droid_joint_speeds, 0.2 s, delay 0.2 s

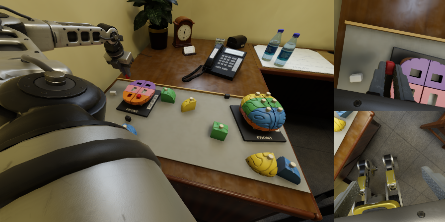R joints 136 48 -98 120 -50 98 -107, 299 -165 1103, 0 0 -100, 0 -100 0, 110. L joints 68 106 -84 82 -87 58 14, 290 689 869, 25 20 -95, 60 -80 -1, 15. Torso joints 356. Base. Head 54 45. Camera 87 66 1231, 41 58 -71, 81 -58 0

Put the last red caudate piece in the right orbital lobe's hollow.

[0.00, 0.00, 0.00, 0.00, 0.00, 0.00, 0.00, 0.00, -0.05, 0.39, -0.15, 0.92, -0.35, -0.18, 0.64, 1.00, 0.000, 0.000, 0.000, 0.00, 0.00, 0.00]
